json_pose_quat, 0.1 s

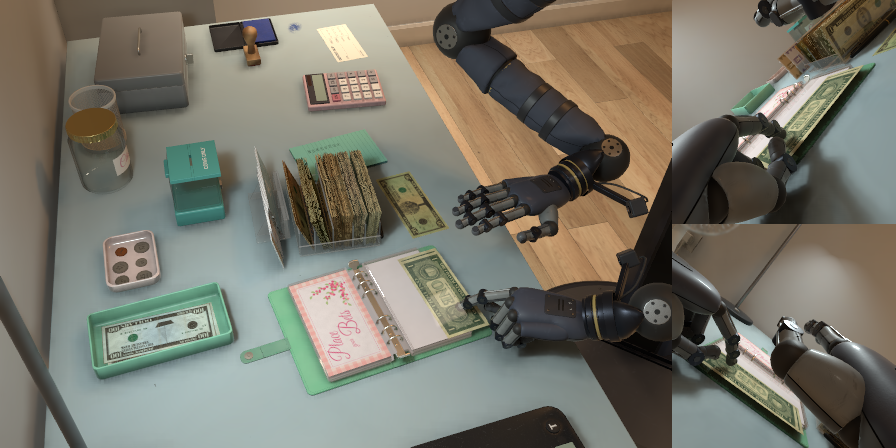R 319 -256 790, 55 -32 -77, 67 -38 63, 40, tips 60 92 69, 27 144 97, 4 151 105, -17 145 97, -38 124 85. L 432 -202 744, 14 -45 -88, -26 84 -47, 0, tips 33 -78 94, 29 -110 121, 5 -40 64, -10 -37 58, -22 -38 54. Camera 1076 -73 1566, -61 -38 -70, -52 85 -1
{"right": {"position": [0.319, -0.256, 0.790], "rotation": [0.293, 0.814, 0.473, 0.167], "gripper": 0.040, "thumb": [0.060, 0.092, 0.069], "index": [0.027, 0.144, 0.097], "middle": [0.004, 0.151, 0.105], "ring": [-0.017, 0.145, 0.097], "little": [-0.038, 0.124, 0.085]}, "left": {"position": [0.432, -0.202, 0.744], "rotation": [0.037, -0.146, 0.959, -0.241], "gripper": 0.000, "thumb": [0.033, -0.078, 0.094], "index": [0.029, -0.110, 0.121], "middle": [0.005, -0.040, 0.064], "ring": [-0.010, -0.037, 0.058], "little": [-0.022, -0.038, 0.054]}}

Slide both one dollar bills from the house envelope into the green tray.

{"right": {"position": [0.320, -0.258, 0.796], "rotation": [0.297, 0.812, 0.473, 0.170], "index": [0.027, 0.144, 0.096], "middle": [0.004, 0.150, 0.105], "little": [-0.039, 0.124, 0.084]}, "left": {"position": [0.433, -0.202, 0.744], "little": [-0.022, -0.037, 0.055]}}
